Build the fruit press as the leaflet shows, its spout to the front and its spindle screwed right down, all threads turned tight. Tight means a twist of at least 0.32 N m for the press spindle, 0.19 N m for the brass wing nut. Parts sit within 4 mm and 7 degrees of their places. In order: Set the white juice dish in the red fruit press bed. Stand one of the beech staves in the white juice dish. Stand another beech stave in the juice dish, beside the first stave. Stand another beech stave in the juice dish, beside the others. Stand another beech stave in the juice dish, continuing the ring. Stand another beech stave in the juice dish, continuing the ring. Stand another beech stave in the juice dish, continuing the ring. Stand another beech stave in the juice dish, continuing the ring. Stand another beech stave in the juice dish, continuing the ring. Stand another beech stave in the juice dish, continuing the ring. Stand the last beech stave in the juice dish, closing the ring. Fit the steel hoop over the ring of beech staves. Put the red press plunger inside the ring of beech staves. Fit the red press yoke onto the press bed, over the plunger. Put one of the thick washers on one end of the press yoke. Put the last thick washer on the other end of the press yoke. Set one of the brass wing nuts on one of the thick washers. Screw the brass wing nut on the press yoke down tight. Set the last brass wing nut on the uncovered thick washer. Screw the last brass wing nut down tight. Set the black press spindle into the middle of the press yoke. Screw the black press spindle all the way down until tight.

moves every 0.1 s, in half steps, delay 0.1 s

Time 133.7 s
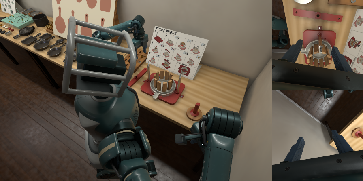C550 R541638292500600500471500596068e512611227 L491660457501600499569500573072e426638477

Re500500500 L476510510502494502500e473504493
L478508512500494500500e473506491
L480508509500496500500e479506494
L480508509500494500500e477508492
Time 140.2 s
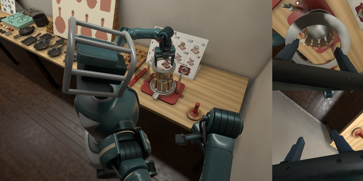C550 R541638291500600500471500596068e512611227 L529672436499600500600501504089e468634476

L502572498
L500560500
L498540500
L498520500
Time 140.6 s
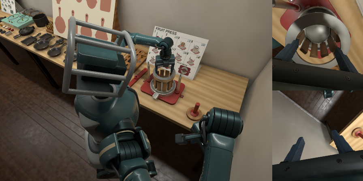C550 R541638292500600500471500596068e512611227 L529684436500600500600501504089e467639476

hold
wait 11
L500502502
L500504502
L500504502
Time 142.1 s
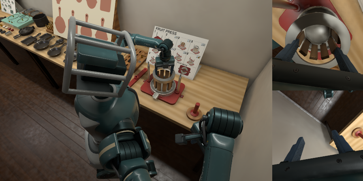C550 R541638292500600500471500596068e512611227 L529686436500600499600500505089e467640476

L500504502
L500506502
L500508500
L500510500
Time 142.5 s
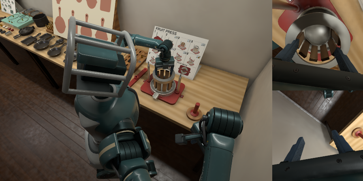C550 R541638292500600500471500596068e512611227 L529687436500600499600500505089e466640476

L498512500
L498514500
L500514500
L500514500
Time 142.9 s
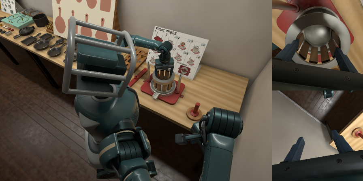C550 R541638292500600500471500596068e512611227 L529690436500600499600500505089e466641476

L500512500
L500510500
hold
hold
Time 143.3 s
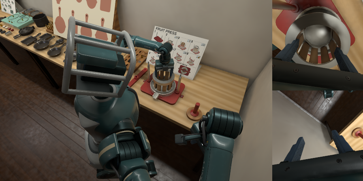C550 R541638291500600500471500596068e512611227 L529691436499600499600501505089e466642476

hold
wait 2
L500504498500500498494
L500500498500500500500
hold
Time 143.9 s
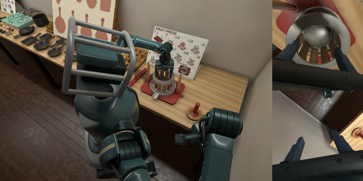C550 R541638292500600500471500596068e512611227 L529691436498600499600502505083e466642476

hold
L500500500
hold
hold
hold
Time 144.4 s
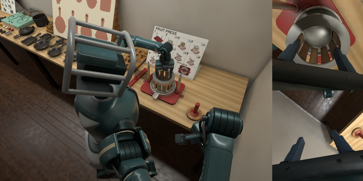C550 R541638291500600500471500596068e512611227 L529691436499600499600501505083e466642476

L500500500500500500492
hold
hold
hold
L500488500
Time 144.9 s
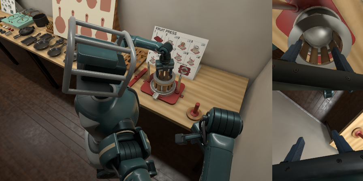C550 R541638292500600500471500596068e512611227 L529691436499600499600501505075e466642476

L500470498
L506464479500502500500
L514474444500504500500
L526488413500506500500e574492473
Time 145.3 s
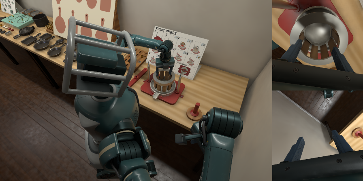C550 R541638292500600500471500596068e512611227 L530686433499600499600501504075e471640475

L535496396500508500500e588492463
L541500396500510500497
L549500397500510498500
L558500401500510498487
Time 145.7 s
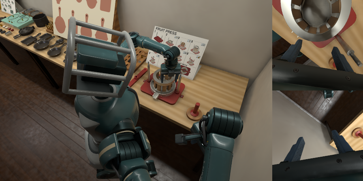C550 R541638292500600500471500596068e512611227 L538685412499600500600501497072e490639465

L565500408500510498500
L569502419500508500487
L569504431500508500500
L567506443500508498494
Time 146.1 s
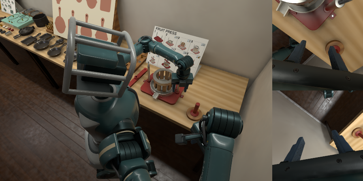C550 R541638291500600500471500596068e512611227 L551685393499600500600501491050e507639450

L566510451498508498500
L564514459498506498500
L564518463500506498500
L557516467500506498500
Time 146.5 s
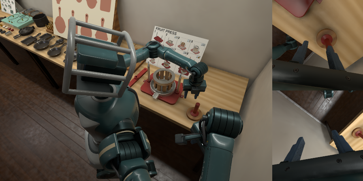C550 R541638292500600500471500596068e512611227 L565687383499600500599501486047e515639436

L545514476
L529510487500502498500
hold
L504500499
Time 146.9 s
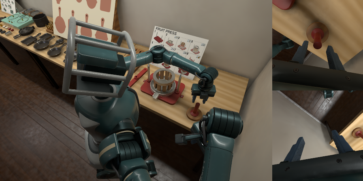C550 R541638291500600500471500596068e512611227 L573690378500600500599500483047e518640429

hold
hold
L496508497
L493518493
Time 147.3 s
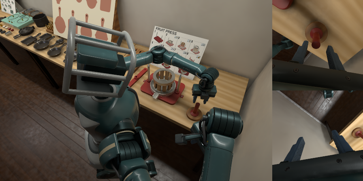C550 R541638291500600500471500596068e512611227 L573690378500600500599500483047e518640429

L495530495
L498536498
L500536500
L500530500498500500460
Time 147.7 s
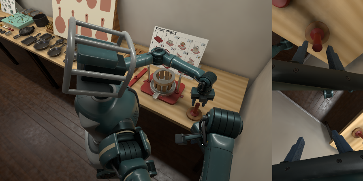C550 R541638291500600500471500596068e512611227 L572697377500600500599500484047e518644429

L498518500498500500460
L500506500500500500460
L500500500500500500467
hold
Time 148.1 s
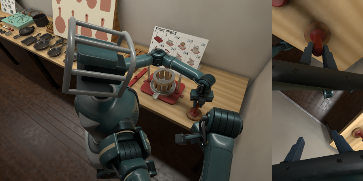C550 R541638291500600500471500596068e512611227 L572700377500600500599500483024e518645429

hold
L500496500
L498480502
L493456505
L479428513
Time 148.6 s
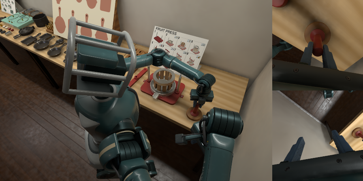C550 R541638292500600500471500596068e512611227 L572697378500600499599500484023e518643430

L464408520500498500500
L457398527
L452394530500498500500
L450394532500498500500e470434543
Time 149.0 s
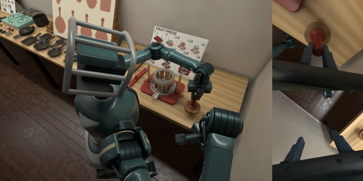C550 R541638292500600500471500596068e512611227 L564679382500600499599500484023e514634439

L447400537500496500500e464426544
L436424554e447428558
L425452570500496500500e432452573
L422478584500494500500
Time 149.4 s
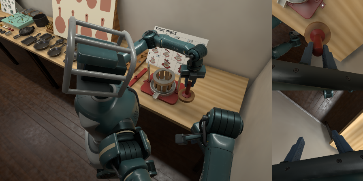C550 R541638291500600500471500596068e512611227 L552661391500600500599500486023e503621451

L426490595500494500500
L438498597500494502500
L446500598
L458504590502496502500
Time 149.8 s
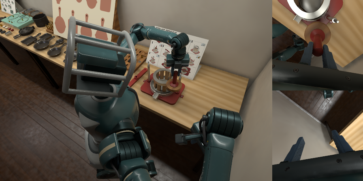C550 R541638292500600500471500596068e512611227 L538660411500600499600499491023e486623466

L469508582502496500500
L478510575500496500500
L481510574500496500500
L485508560
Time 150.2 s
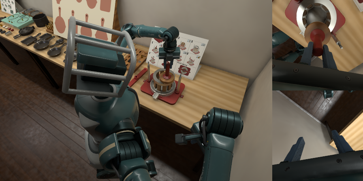C550 R541638291500600500471500596068e512611227 L532662428500600500600500493023e473627473

L488506545
L494502523
L499498508500498500500
hold
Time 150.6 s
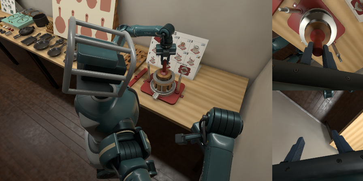C550 R541638292500600500471500596068e512611227 L529663436500600500600500494023e468628475

hold
L500500500
L500502502
L499504504
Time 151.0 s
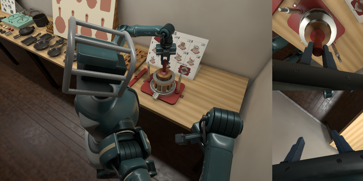C550 R541638292500600500471500596068e512611227 L530664436500600500600500495023e468629475

L500504502
L500506500
L500510500
L500518500
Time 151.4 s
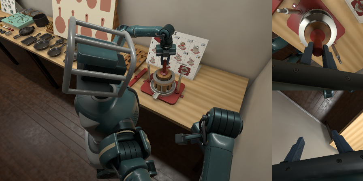C550 R541638292500600500471500596068e512611227 L530665437500600500600500495023e468629475

L498526500
L498542500
L500554500
L500562500
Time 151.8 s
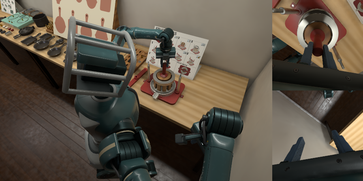C550 R541638292500600500471500596068e512611227 L530673437500600500600500495023e467633476

L500562500e493514503
L498552500
L498538500
L498528500
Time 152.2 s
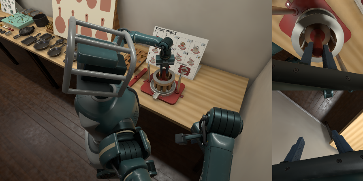C550 R541638292500600500471500596068e512611227 L530685437501600500600499495023e466636476

L500522500
L500518498
L500518500
L500518500
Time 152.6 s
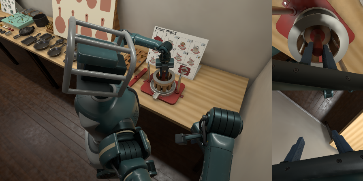C550 R541638292500600500471500596068e512611227 L530691437500600500600500495023e466638476

L500516500
L500508500
hold
L500502500500502500500
